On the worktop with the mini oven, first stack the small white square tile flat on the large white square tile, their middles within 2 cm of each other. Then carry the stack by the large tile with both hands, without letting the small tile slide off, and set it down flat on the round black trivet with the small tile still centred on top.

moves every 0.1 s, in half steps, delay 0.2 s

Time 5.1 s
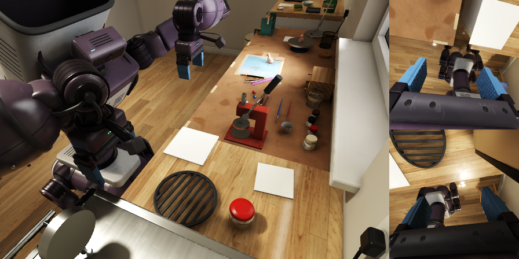C542 R452593329500600501455500411094e379566287 L493597433499600500456500410094e521566514

hold
R498492501 L498492501e502506493
R494474502499500498500e497488502 L494476502499500498500e506512491
R492454503498500497500e494478505 L492456503498500497500e500508487
R492444503499500496500e493464508 L494444505499500496500e493496488
R495438504e496458511 L495436504e487490487
R498448501500500500500e499460511 L498446501e484486492
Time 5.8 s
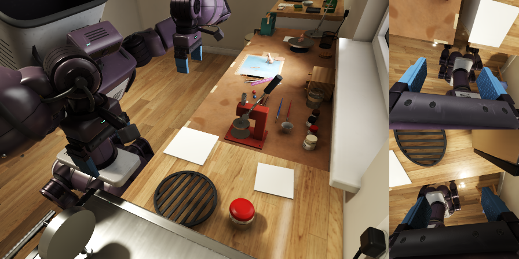C542 R451586330502600499455500411094e378564288 L492590433501600499455500410094e522567512

R504456499e497460512 L503456498e480482497
R502460499e497462512 L502462499e477480500
R502458499e500464513 L502458499e477480500
R503464498501500502500e503472510 L504462499501500502500e478486497
R508476497502500503500e506480511 L508474497e478492497
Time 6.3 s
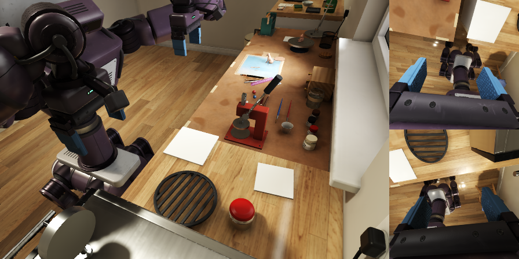C542 R450572330502600499455500411094e376553291 L491576433501600499455500410094e517563510

R509490496e508492507 L509490496502500503500e482502496
R508502497500500503500e511508501 L506500498e492514493
L503506498501500502500
hold
hold
